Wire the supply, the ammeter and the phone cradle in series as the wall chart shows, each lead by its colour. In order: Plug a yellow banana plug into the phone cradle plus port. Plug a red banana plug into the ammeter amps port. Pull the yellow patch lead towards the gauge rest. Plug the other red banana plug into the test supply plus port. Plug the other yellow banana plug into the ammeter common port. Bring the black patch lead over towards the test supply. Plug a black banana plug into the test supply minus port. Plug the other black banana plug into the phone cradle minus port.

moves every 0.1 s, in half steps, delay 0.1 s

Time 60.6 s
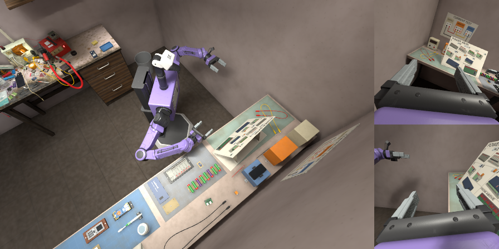C564 R521803392570507572572488431094e402821344 L555784511572511431433484427094e457815596

hold
R500496500 L500496500
R500488500e500488500 L500486500e500488500
R500472500e500472500 L500472500e500472500
R500456500e500456500 L500456500e500456500
R500442500e501446498 L500442500e502444501
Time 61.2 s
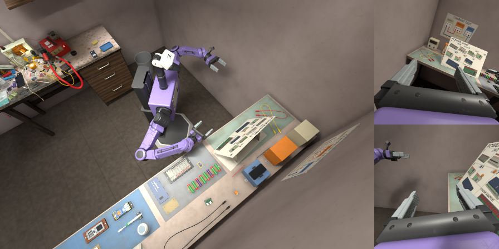C564 R521802392570507572572488431094e402820344 L555783511572511431433483427094e457814596

R500434500e502440497 L500434500e504438501
R500434500e501440498 L500434500e504438501
R500436500e501440498 L500436500e502440501
R500440500e500442500 L500440500e500442500
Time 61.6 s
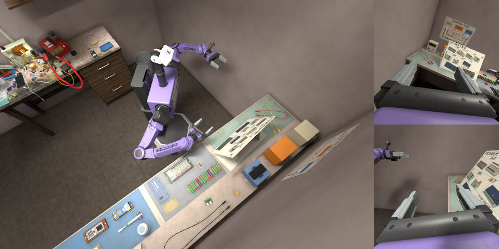C564 R521791392570507572572488431094e402811344 L555772511572511431433483427094e458805596

R499442502e500442500 L500442500e500442500
R500442500e500442500 L500442500e500444500
R500444500e499442502 L500444500e500444500
R500442500e500440500 L500442500e500442500
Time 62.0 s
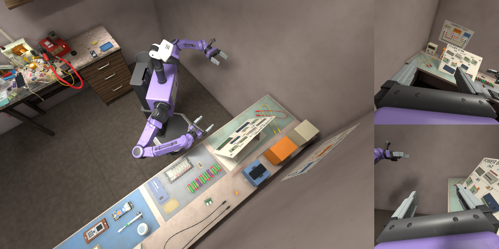C564 R521783392569507572572488431094e402802344 L555764511572511431433483427094e458795596

R500444500e499442502 L500444500e497442501
R500442500e500442500 L500442500e497440501
R500442500e500442500 L500442500e498442499
R500442500e499442502 L500442500e498442499
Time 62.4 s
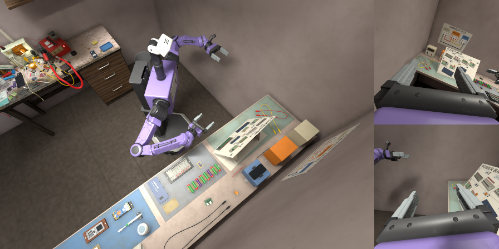C564 R521772392570507572572488431094e402792344 L555753511572511431433483427094e458786596

R500448500e498442503 L500448500e496444499
R500460500e496452502 L500460500e494454498
R500474500e496468502 L500476500e496470499
hold
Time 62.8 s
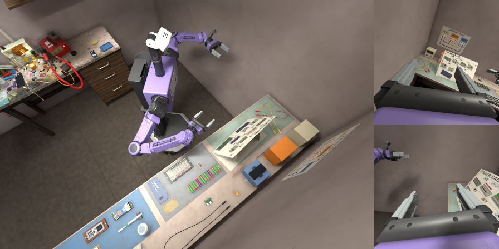C564 R521764392569507572572488432094e402783344 L555745511572511432433484427094e457777596

R500496500
L500498500
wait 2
B501500502
B506500513
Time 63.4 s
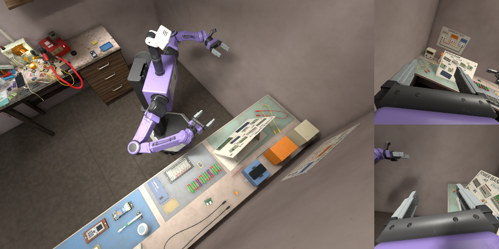C564 R521763392570507572572488431094e402781345 L555744511572511431433483427094e457775596

B515500532
L503500502 B524501551
R509502504 B529502563
L506502506 B531502566
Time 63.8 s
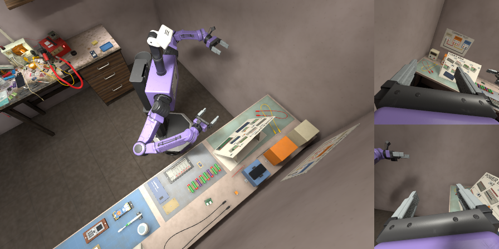C564 R530762398564507576577488437094e416781342 L556743519577511437439484423094e453775597

B529502559
L494498501 B523501546
L497498498 B513500528
R495498497
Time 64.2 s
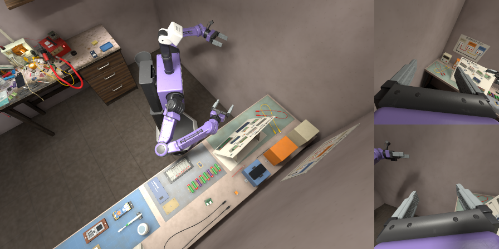C564 R553763417550507586586488451094e449781341 L557744540586511451453483414094e442776598

L496496495
R493496496
hold
hold
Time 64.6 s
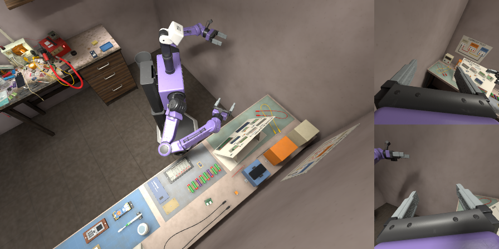C564 R554762418549507587587488452094e452781341 L557743541587511452454484413094e441775598

hold
hold
R498500499
hold
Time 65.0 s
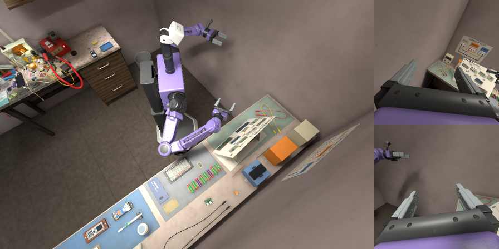C564 R554762418549507587587488452094e452781341 L557743541587511452454483413094e441775598

hold
hold
hold
hold
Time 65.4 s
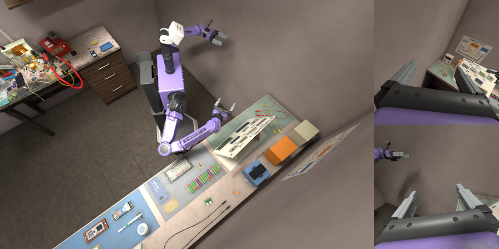C564 R554763418549507587587488452094e452781341 L557743541587511452454483413094e441775598

hold
R505494496503502499500
R515486488507506500500
R527474477516510498500e505494496
R541462463521516497500e509486494
R558450445528522497500e513484492
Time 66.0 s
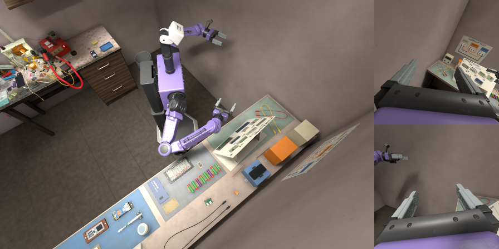C564 R556761417551504586586489450094e452781341 L557743541587511452454483413094e441775598

R573440426535532497500e513482492
R587434402542540499500e516480491
R601434377545550501500e517480489
R610440348547558505500e519478489
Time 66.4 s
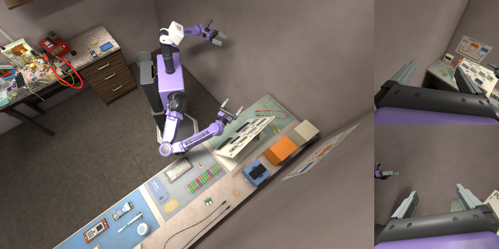C564 R565753409560491579579496439094e454778340 L557743541587511452454483413094e441775598

R616452320548566510500e522476488
R620470294548574518500e525472488
R615492272547580526500
R605520258543586536500e532468488
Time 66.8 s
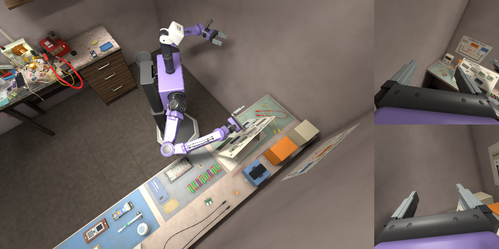C564 R585743381584476548553520417094e458774338 L557743541587511452454483413094e441775598

R590548252538586547500e541468489
R571576259532582560500e545466489
R550596279525574571500e550462490
R529602311514560581500e556458491
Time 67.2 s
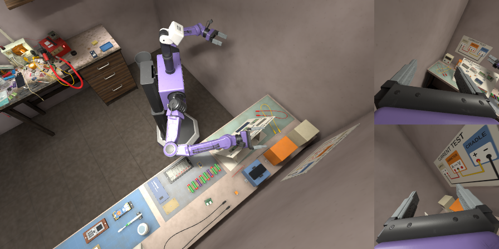C564 R601748342600491501505546411094e464769336 L557743541587511452454483413094e441775598

R513596350506542585500e567456494
R502582396500520587500
R498566438498500583500
R497550476497482577500
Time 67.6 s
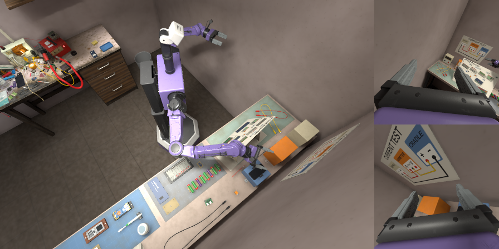C564 R605762317592529475464544418094e473762335 L557743541587511452454483413094e441775598

R497534508498466568500
R497522534501452560500
R497510558507440550500
R497498577514432540500
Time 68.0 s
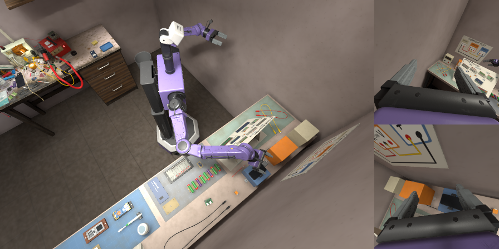C564 R604771313572567485459524412094e485756336 L557743541587511452454483413094e441775598

R497486592519428529500e569472519
R497476599523426520500e564480523
R496468603525426509500e559484523
R496460603528426502500e560486525
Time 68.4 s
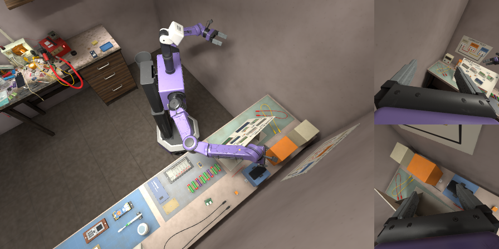C564 R604770326557580516490527404094e495751339 L557743541587511452454483413094e441775598

R494454599529430495500
R493450591528436490500
R492448581529442485500
R491450571525450483500
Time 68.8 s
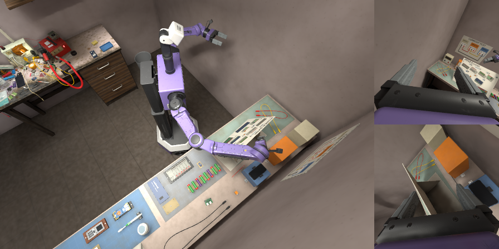C564 R603763342545575549526541413094e504749343 L557743541587511452454483413094e441775598

R492454559525458483500
R492460548520466484500
R494468534518474488500
R496478524511482491500
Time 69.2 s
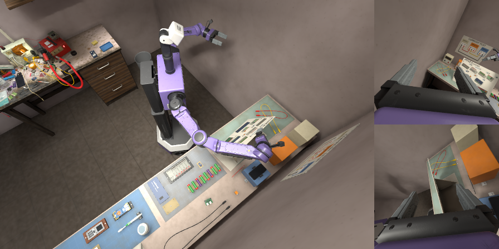C564 R602756352537565567549548427094e509747346 L557743541587511452454483413094e441775598

R497488512
hold
R499498502
hold
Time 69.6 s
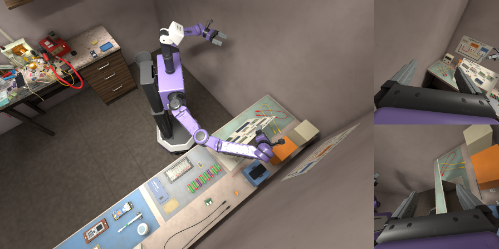C564 R601753356533558574558550435094e510747347 L557743541587511452454483413094e441775598

hold
R500522500500500500466
R500542500
R500558500
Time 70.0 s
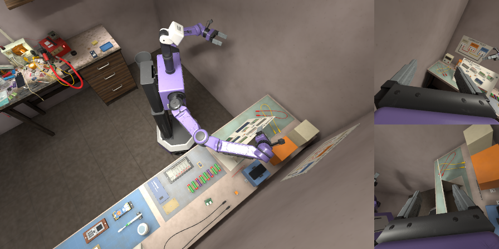C564 R601754356533558574558550435062e510747347 L557743541587511452454483413094e441775598

R500556500
R500540500
hold
hold
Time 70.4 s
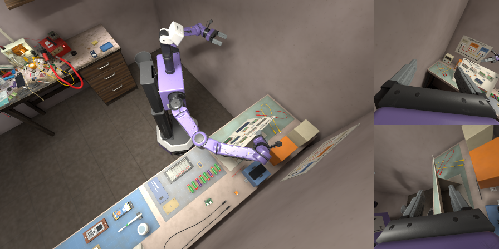C564 R601762356533558574558550436060e508750345 L557743541587511452454484413094e441775598

hold
hold
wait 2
R493516507
R487530513
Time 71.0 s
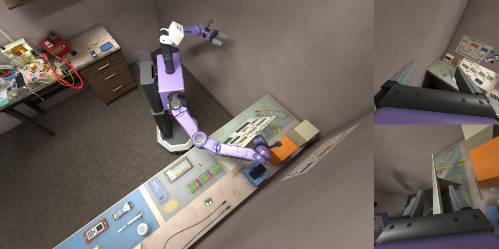C564 R601763356533558574558550436060e507751345 L557743541587511452454483413094e441775598

R482546519
R480548520
R481548521
R481544521
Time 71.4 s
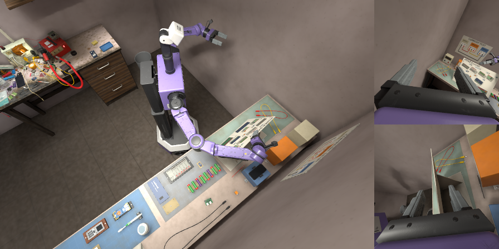C564 R599769359533558574558550435060e503753342 L557743541587511452454483413094e441775598

R483540518
R486534514
R489524509
hold
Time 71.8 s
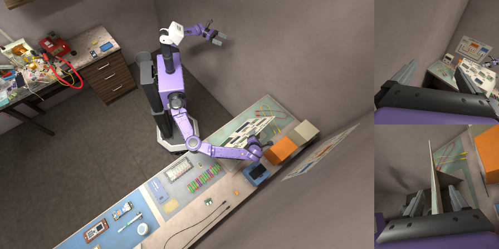C564 R596776362533558574558550435060e497755340 L557743541587511452454483413094e441775598

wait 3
R500500500500500500460
R500500500500500500460
R500500500500500500460
hold
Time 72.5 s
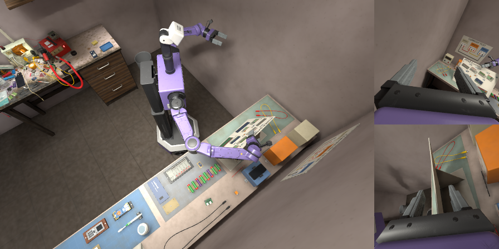C564 R595777362533558574558550435060e496756339 L557743541587511452454483413094e441775598

R500498500500500500460
R500498500500500500479
hold
hold
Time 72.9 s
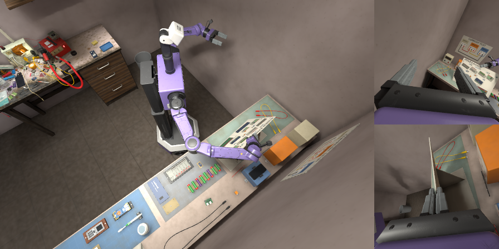C564 R595777362533558574558550435007e496756339 L557743541587511452454483413094e441775598

hold
hold
R490490512
R480480523
R471470533
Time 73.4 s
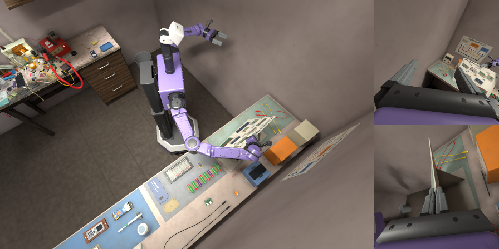C564 R595776363533558574558550435007e496756339 L557743541587511452454483413094e441775598

R465462539
R464448541
R464432541
R464418541
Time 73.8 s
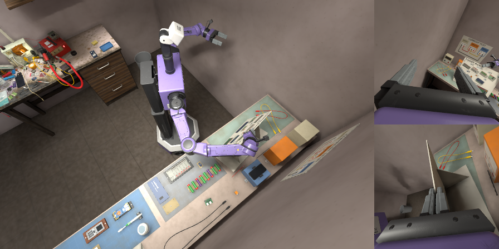C564 R590770368533559574558549435007e491755337 L557743541587511452454483413094e441775598

R460410543503498499500
R451408552
R441412564503500499500
R435424577503506499500
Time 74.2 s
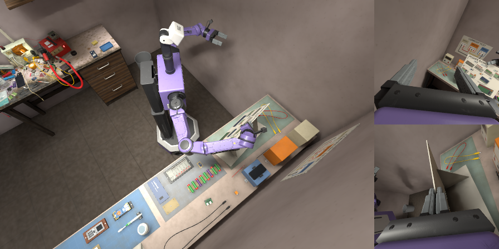C564 R583757376533558574558550436007e487755337 L557743541587511452454483413094e441775598

R434438581502516501500
R454456566502528501500e451504494
R478472541500538500500e457502496
R500486519500544500500e463500497
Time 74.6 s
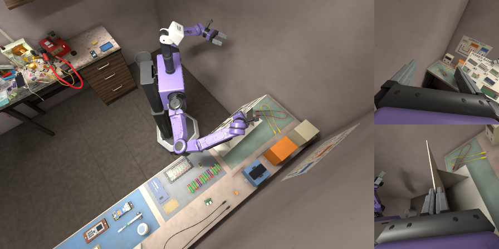C564 R575748386538558572553550431007e480755335 L557743541587511452454483413094e441775598

R512492508500546500500e469502499
R514494504502548501500e476502501
R514494504502548501500e481500500
R512494503502550501500
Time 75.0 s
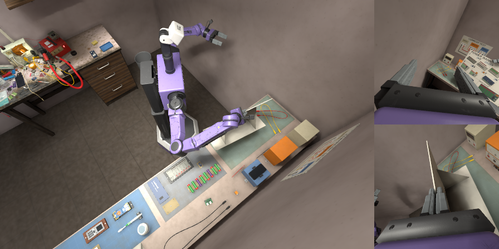C564 R576746389557558558532550419007e475755335 L557743541587511452454483413094e440775598

R512494503500548500500
R512494503500548500500
R512492503500548500500
R511494502502548501500
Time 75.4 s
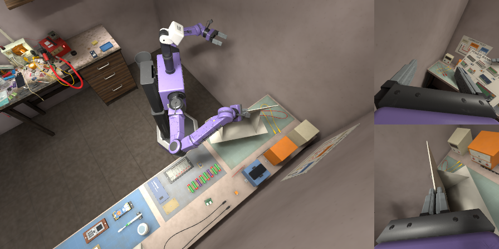C564 R578745389571558540509549413007e474755335 L557743541587511452454483413094e441775598

R511492502503546499500
R506494502503538499500
R504494501501528498500
R502496501501516498500
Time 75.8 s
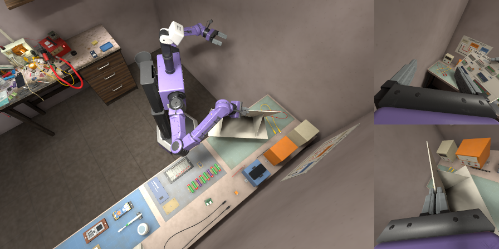C564 R579744390578558524489550414007e477754335 L557743541587511452454483413094e441775598

hold
hold
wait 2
B501500497
B502500489
